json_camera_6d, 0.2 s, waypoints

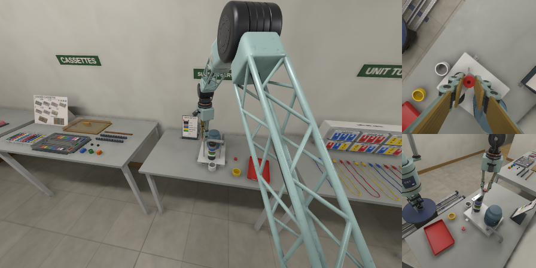R 24 16 991, 0 81 58, -37 -54 75, 27. Camera 834, 0 -81 -58
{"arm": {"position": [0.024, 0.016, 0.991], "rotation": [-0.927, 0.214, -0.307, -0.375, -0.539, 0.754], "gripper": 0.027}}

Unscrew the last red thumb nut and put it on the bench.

{"arm": {"position": [0.024, 0.016, 0.991], "rotation": [-0.731, 0.392, -0.558, -0.682, -0.425, 0.595], "gripper": 0.016}}
